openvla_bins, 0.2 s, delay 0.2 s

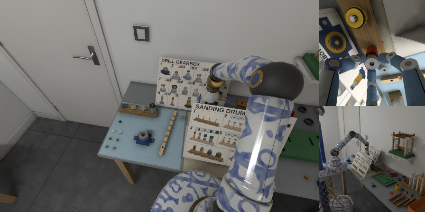R 252 12 847, 0 62 78, -88 37 -30, 27, tips 0 -21 147, 19 11 147, -19 11 147. Base. Camera 781, 0 -63 -78

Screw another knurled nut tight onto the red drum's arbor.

128 128 128 128 128 128 11 128 141 121 115 120 118 141 120 118 128 128 128
